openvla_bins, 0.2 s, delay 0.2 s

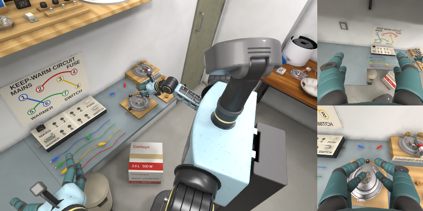R -98 -99 1212, -70 2 71, 58 -57 58, 20, tips 19 -19 131, 19 17 130, -19 21 131, -19 -18 131. L -246 177 473, -66 -20 73, 67 -60 44, 112, tips 19 66 131, 19 -66 131, -19 -66 131, -19 66 131. Base. Camera 976, 8 -66 -75

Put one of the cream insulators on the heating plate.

149 118 153 123 138 130 54 128 128 128 128 128 128 128 128 128 128 128 128 128 128 128 128 128 128 255 128 128 128 128 128 128 128 128 128 128 128 128 128 128 128
